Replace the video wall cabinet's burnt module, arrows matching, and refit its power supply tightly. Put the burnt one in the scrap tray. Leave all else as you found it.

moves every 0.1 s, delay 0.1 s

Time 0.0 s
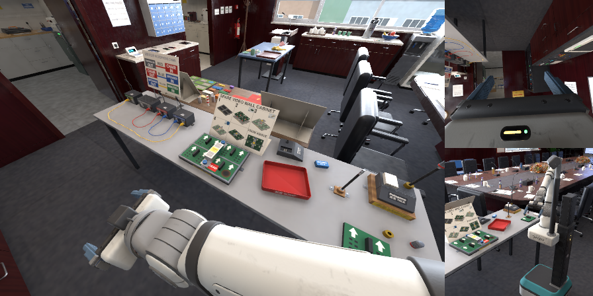C545 R442583281420550531464500407110e566512233

hold
B500500498
B500500492
B500500483
B500500471
R501500501 B500500460
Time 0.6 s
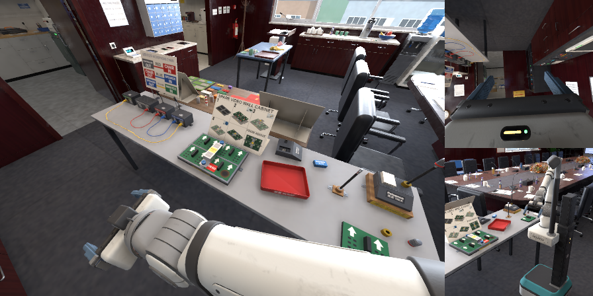C545 R442583281420550531464500407110e566512233

B499501449
B499501440
B499501430
R500500501 B500502421
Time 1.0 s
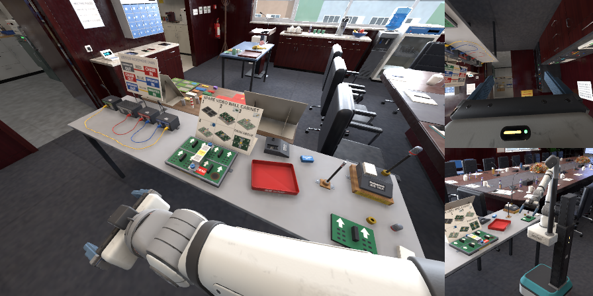C545 R442583281420550531464500407110e566512233

B499503412
B499504406
R498501500500500500500 B500504399
B501504392
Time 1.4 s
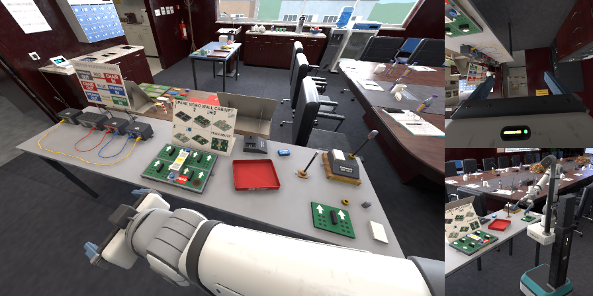C545 R442583281420551532464501407110e567512234

B497509393
B496509394
B500504398
B499507396
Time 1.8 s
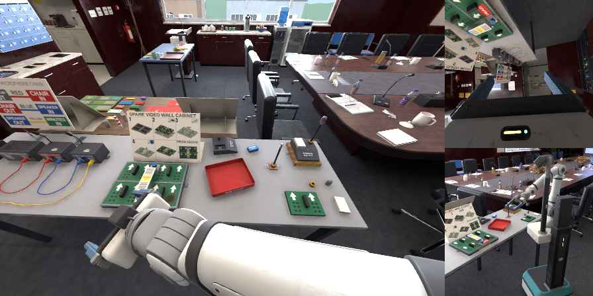C545 R442583282420550532463500407110e566512233

B498512402
B500508403
B500508400
B496514409
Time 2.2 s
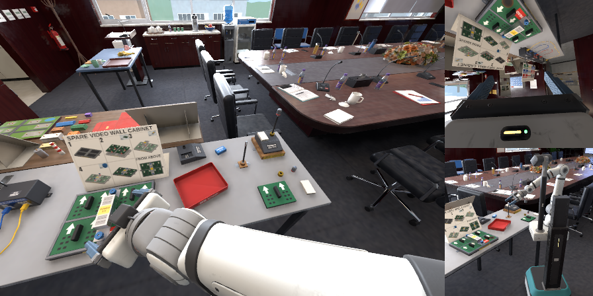C545 R441582281419549532463500407110e563512232

B497511418
R501500500 B498508423
B498511425
B499513432
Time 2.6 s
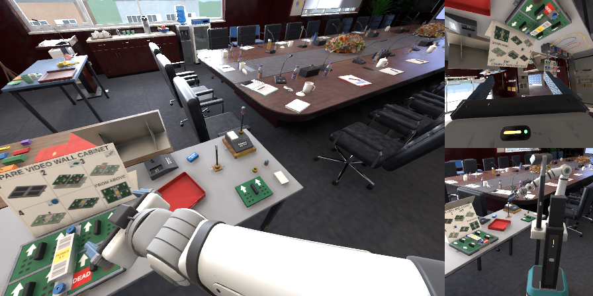C545 R441582281419550532464500407110e564512233

B501510437
R507497501 B501512439
B501515450
B503513459
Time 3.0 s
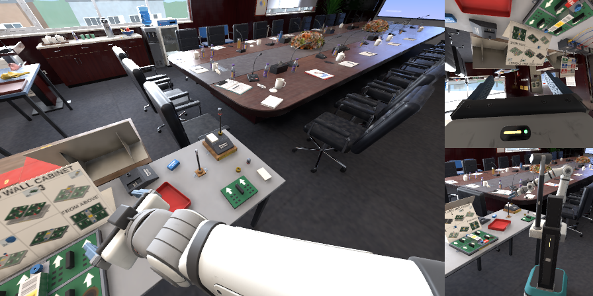C545 R442583281420551531464500407110e567512233

B503513465
R502499500 B502514474
hold
R500500499 B501514492
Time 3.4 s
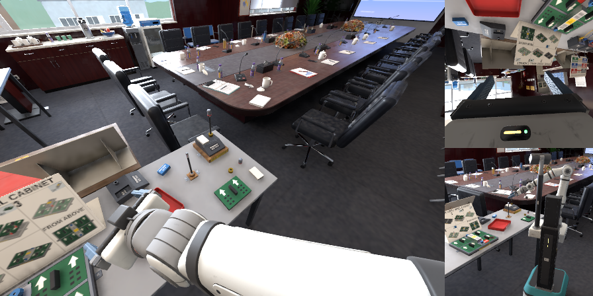C545 R442583281420550532464500407110e567512233

B496515496
B489515500
B483514509
B477513515
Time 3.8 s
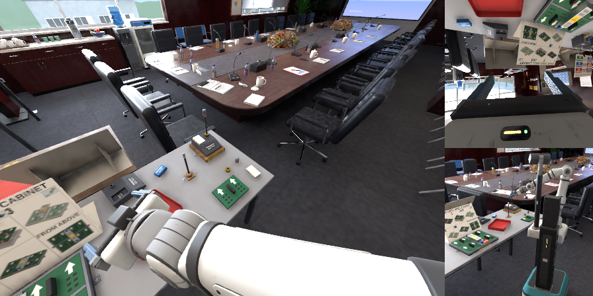C545 R442583281419550531464500407110e566512233

B471512517
B466512518
R499500499 B462511518
B458510518
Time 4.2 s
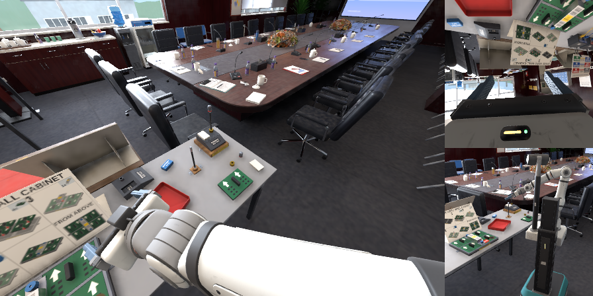C545 R442583281419550531464500407110e566512233

B455510518
B453509518
B451508518
B451507518
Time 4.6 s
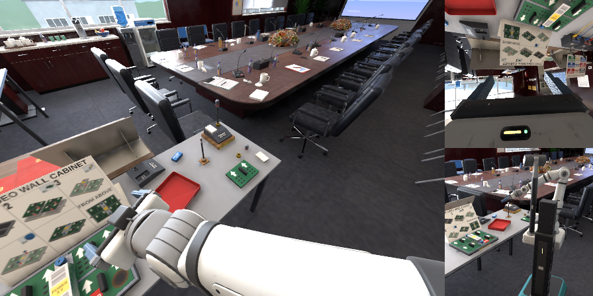C545 R442583281419550531464500407110e566512233

B451507518
B452506518
B455505518
B458505518
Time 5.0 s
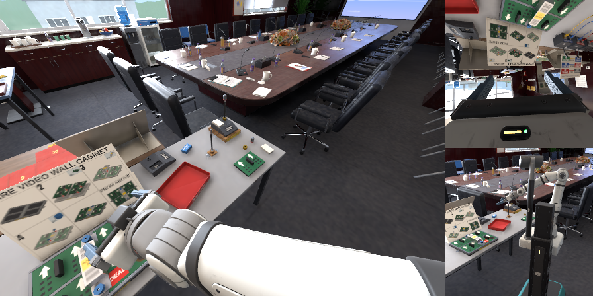C545 R442583281420550532464500407110e566512233

B462504518
B466504518
B471504518
B477503518
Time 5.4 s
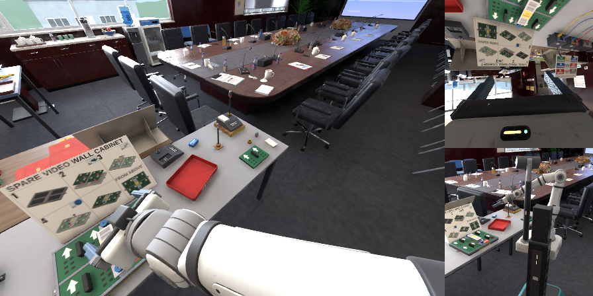C545 R442583281420550532464500407110e567512234

B484503518
B490503518
hold
B500502518
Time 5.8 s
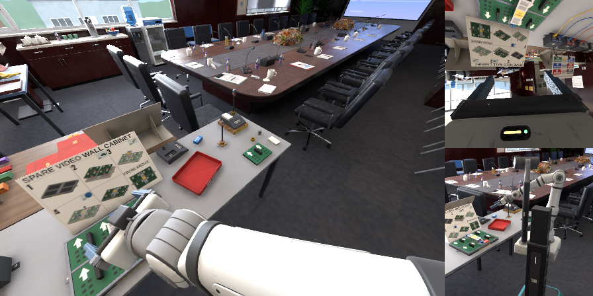C545 R442583281420550532464500407110e567512233

R500500500 B501502523
B501502534
B501502546
B501501557
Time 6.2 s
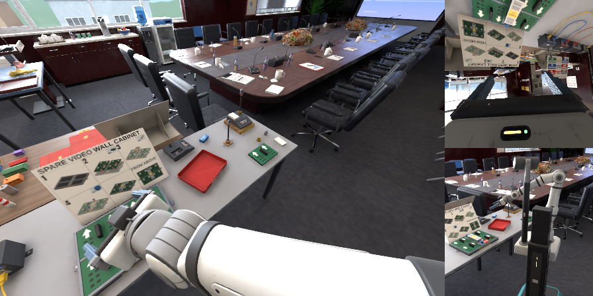C545 R442583281419550531464500407110e566512233

R500500499 B501501570
B501500582
R499500500500499500500 B501500593
B500499601
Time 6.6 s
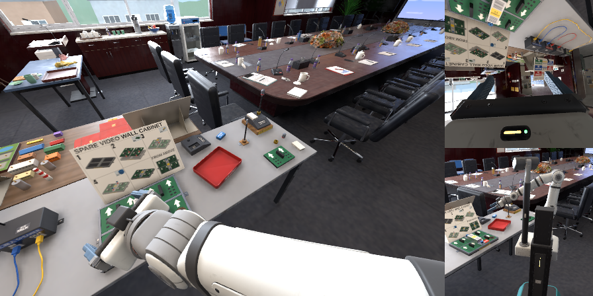C545 R442583280419550531464500407110e566512232

B501499608
R500500501 B500498611
R500500500 B499496613
B499495614
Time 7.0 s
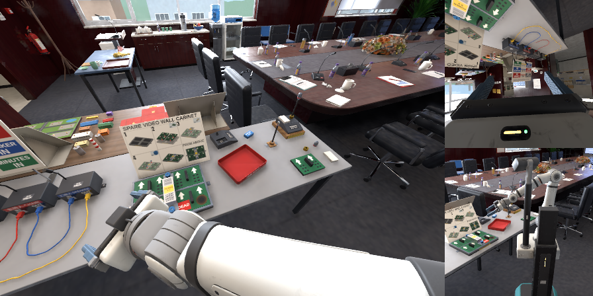C545 R441583280419550531464500407110e566512233

B500496612
B499494608
B499491601
B502494594
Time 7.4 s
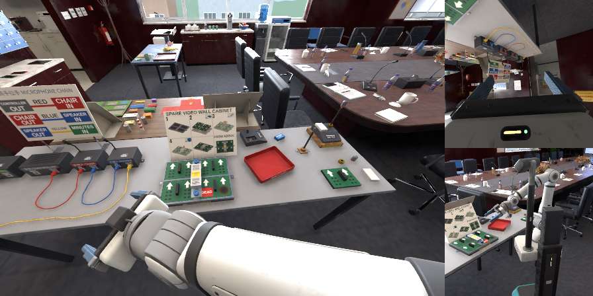C545 R441583280419550531464501407110e566512235

B501491582
R501500500 B499488564
B502490552
B503489539
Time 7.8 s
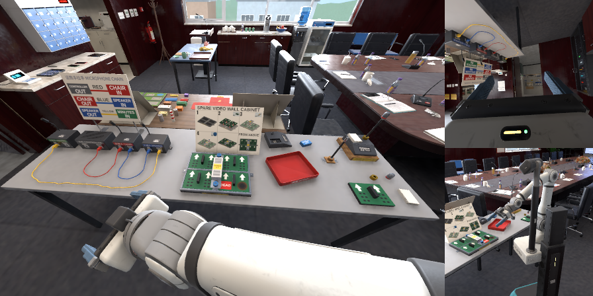C545 R442583280419550531464501407110e566512233

B502487523
R502498496500500500500
R500500502
hold
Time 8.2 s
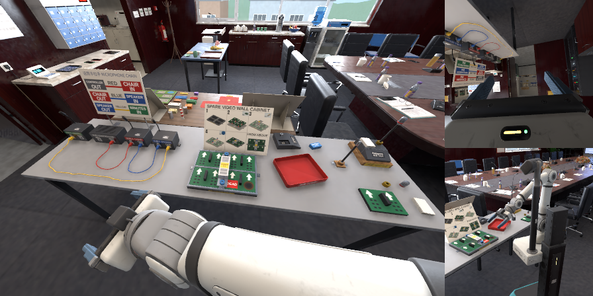C545 R442583281420551531464500407110e567512233

hold
hold
hold
hold
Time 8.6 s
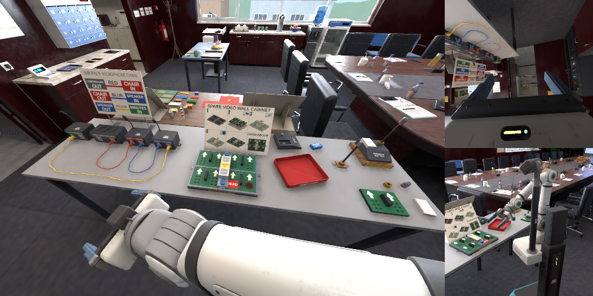C545 R442583281420551531464500407110e566512233

hold
hold
B500500500
R500503500
R499509499e500509500
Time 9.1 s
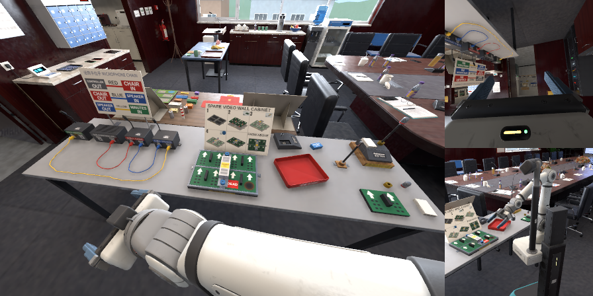C545 R442583281420551531464500407110e566512233

R501517501e501518500
R501522501e500522500
R500525499e498521501
R500525500e498521501
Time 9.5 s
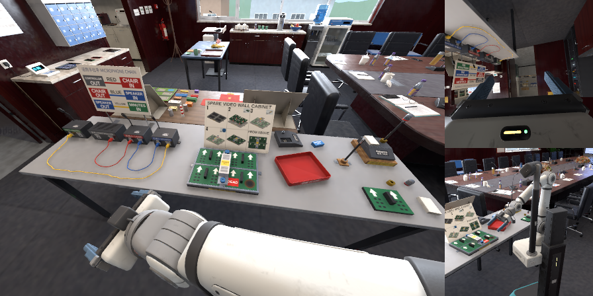C545 R442584281420551531464500407110e566512233

R500522501e499521500
R500521500e500521500
R500521500e500521500
R500521500e500521500
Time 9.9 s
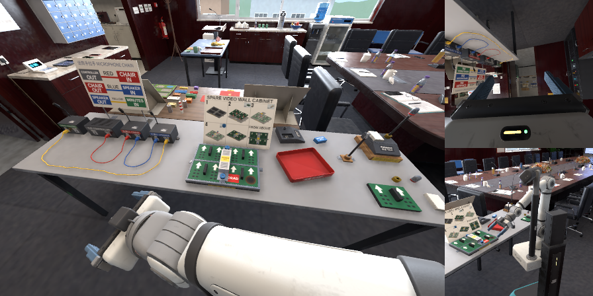C545 R442585281420551531464500407110e565513233

R500518500e501521499
R500512500e504520498
R501505501
hold
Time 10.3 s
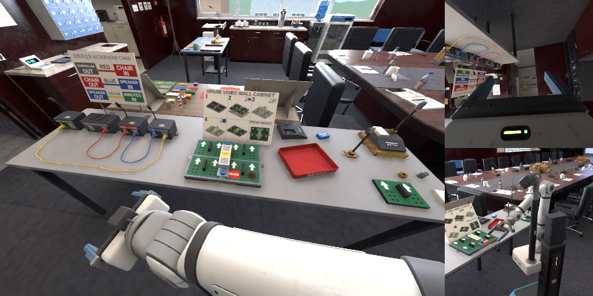C545 R442583280420551531464500407110e566512233

hold
hold
hold
R500503507500501497460
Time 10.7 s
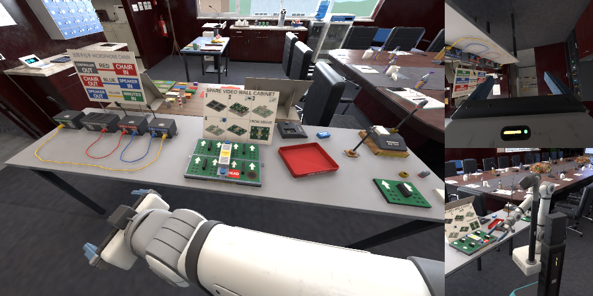C545 R442583281420551531464500407110e566512233

R501508517501502494460
R503515532501503489460
R507522546500504484460
R512525554499504482460
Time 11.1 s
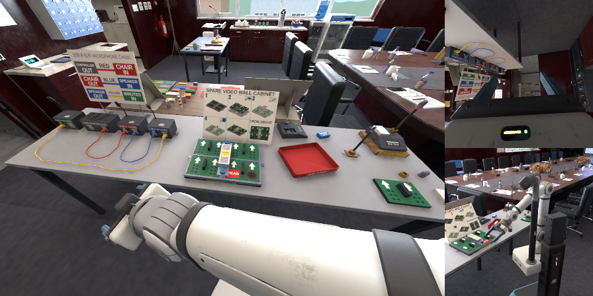C545 R443588290427560534461506408088e561511234

R518526556498504481460
R524526556497504481460
R528526555496504481467
R533526553495504482500
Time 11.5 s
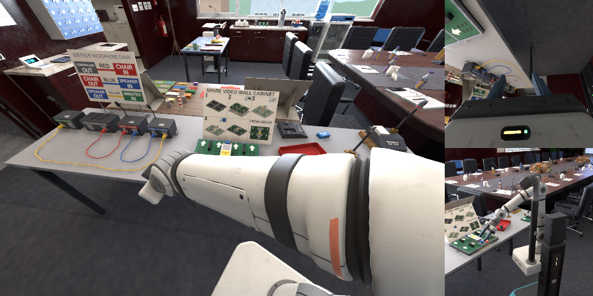C545 R452600316451581534460513409047e544511244

R538525551494504482500
R542524549493503483500
R545524546491503484500
R549523542490503484500
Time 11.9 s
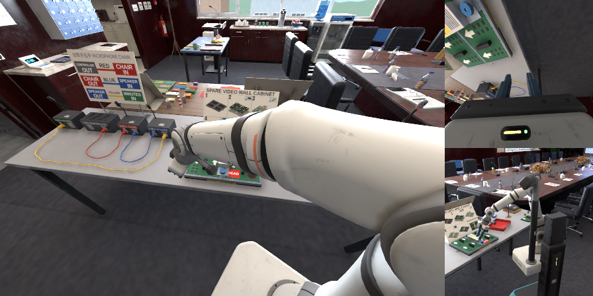C545 R467609335471592527460513410032e538513254

R552522539489503485500
R555521535489503487500
R555520531488503488500
R545515523490502491500
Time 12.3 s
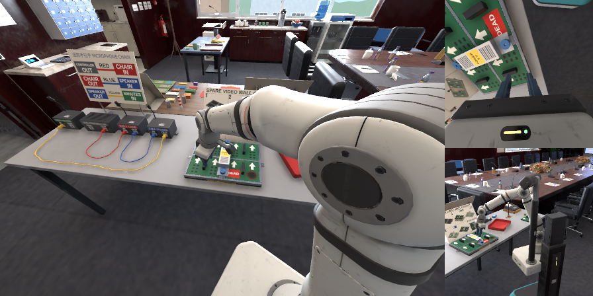C545 R491619353493599508458505409032e533519274

R533510515493501494500
R520505507496501496500
R511503504498501497500
hold
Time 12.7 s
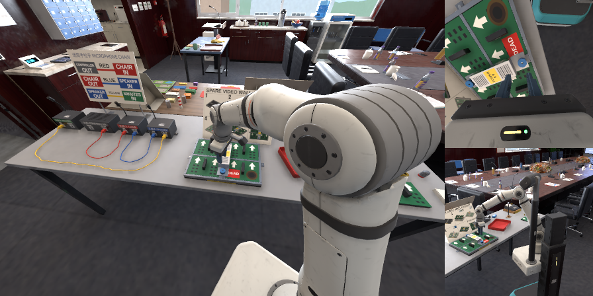C545 R501623357499600501457500410032e534522281

hold
R500500500500500500500
R500500500
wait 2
R499508497
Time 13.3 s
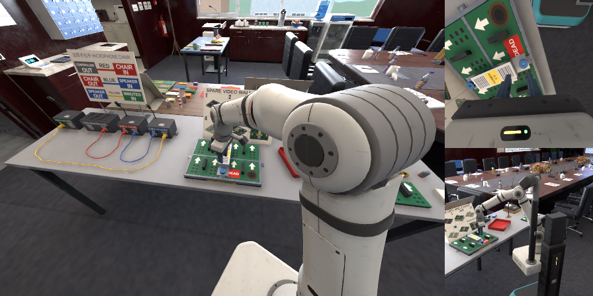C545 R501623357500600501457500410032e534522281

R499517493499500501500
R499522491498499501500
R499522492
R499520495
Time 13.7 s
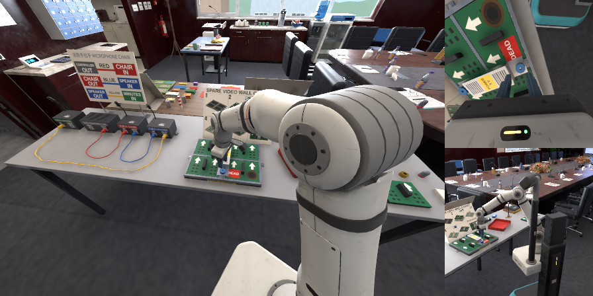C545 R501631354499600499457498410032e533523283

R499517498
R500516499
R500515499
R499513500
